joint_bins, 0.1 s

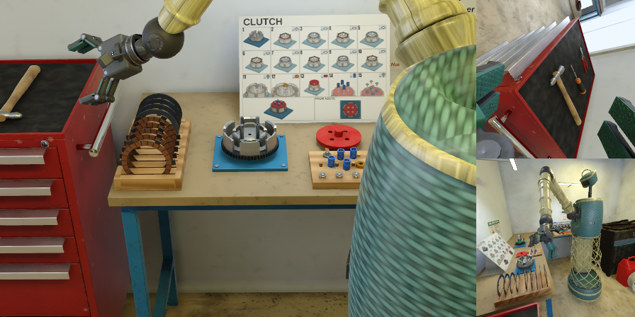R joints 143 29 -4 106 -27 25 -62, 890 -440 293, 88 6 -46, 42 -52 74, 112. Torso joints 725. Base. Camera 103 688 895, 30 -80 -53, -94 -34 -3

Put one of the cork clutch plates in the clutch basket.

128 123 121 123 127 115 132 255 128 128 128 128
